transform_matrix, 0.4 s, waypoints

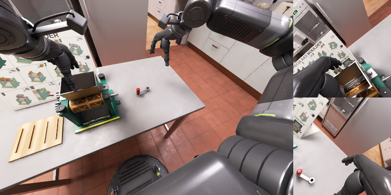R 504 -276 1012, -1 0 -100, 99 16 -1, 96, tips 15 -12 123, 23 105 125, 6 105 126, -10 40 66, -21 39 59. L 469 73 1028, 1 0 -100, -100 2 -1, 96, tips 15 11 123, 21 -105 124, 4 -105 125, -13 -106 121, -28 -103 103. Base. Camera 142 -34 1264, 53 -29 -80, -40 -91 6
right matrix: -0.163 0.987 -0.006 0.504 0.987 0.163 0.002 -0.276 0.003 -0.006 -1.000 1.012; gripper: 0.096; thumb: 0.015 -0.012 0.123; index: 0.023 0.105 0.125; middle: 0.006 0.105 0.126; ring: -0.010 0.040 0.066; little: -0.021 0.039 0.059
left matrix: -0.022 -1.000 0.005 0.469 -1.000 0.022 0.000 0.073 0.000 -0.005 -1.000 1.028; gripper: 0.096; thumb: 0.015 0.011 0.123; index: 0.021 -0.105 0.124; middle: 0.004 -0.105 0.125; ring: -0.013 -0.106 0.121; little: -0.028 -0.103 0.103
base: 0.000 0.000 0.000

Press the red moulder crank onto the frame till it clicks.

right matrix: -0.282 0.960 -0.007 0.504 0.960 0.282 0.002 -0.272 0.004 -0.006 -1.000 1.003; gripper: 0.086; thumb: 0.015 -0.002 0.125; index: 0.023 0.094 0.125; middle: 0.006 0.095 0.126
left matrix: -0.022 -1.000 0.005 0.471 -1.000 0.022 0.000 0.077 0.000 -0.005 -1.000 1.046; little: -0.028 -0.104 0.102
